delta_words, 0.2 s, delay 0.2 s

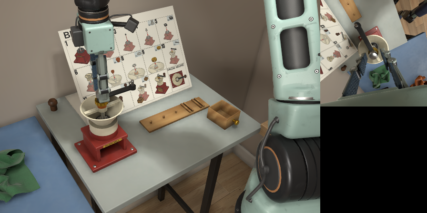R -126 461 650, 1 100 -1, 38 -1 -93, 44. Base. Camera 679, 3 62 79, 100 -5 0

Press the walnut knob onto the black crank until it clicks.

R left 7 up 34 away 6 tipaway 1 ccw 3 B500500500
